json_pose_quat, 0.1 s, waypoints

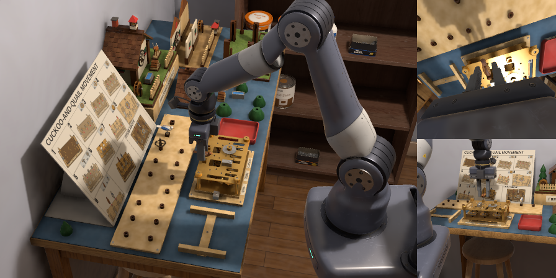R 433 -210 105, -1 0 -100, -24 -97 0, 26. Camera 461 956 1160, -3 -76 -65, -100 3 0
{"arm": {"position": [0.433, -0.210, 0.105], "rotation": [0.001, 0.993, -0.121, -0.005], "gripper": 0.026}}

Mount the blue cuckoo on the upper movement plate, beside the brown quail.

{"arm": {"position": [0.458, -0.251, 0.129], "rotation": [-0.001, 0.993, -0.119, -0.005]}}
